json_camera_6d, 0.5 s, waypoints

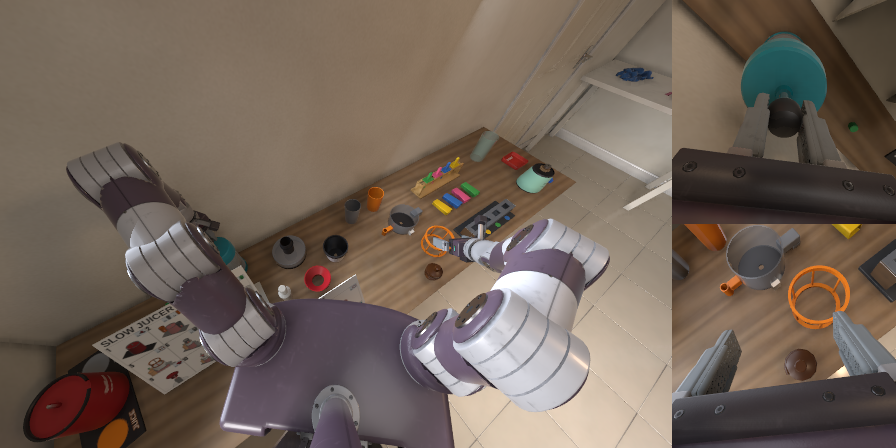R 407 60 795, -5 -12 99, 100 -6 4, 94. L -449 64 789, 0 54 84, -36 79 -51, 31. Base. Camera 953, 0 -54 -84
{"right": {"position": [0.407, 0.060, 0.795], "rotation": [-0.058, -0.991, -0.119, 0.997, -0.063, 0.040], "gripper": 0.094}, "left": {"position": [-0.449, 0.064, 0.789], "rotation": [0.935, 0.298, -0.194, -0.356, 0.786, -0.506], "gripper": 0.031}, "base": [0.000, 0.000, 0.000]}

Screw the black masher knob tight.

{"right": {"position": [0.407, 0.060, 0.795], "rotation": [-0.059, -0.992, -0.115, 0.997, -0.064, 0.039], "gripper": 0.094}, "left": {"position": [-0.448, 0.067, 0.792], "rotation": [0.115, 0.836, -0.537, -0.993, 0.100, -0.057], "gripper": 0.000}, "base": [0.000, 0.000, 0.000]}
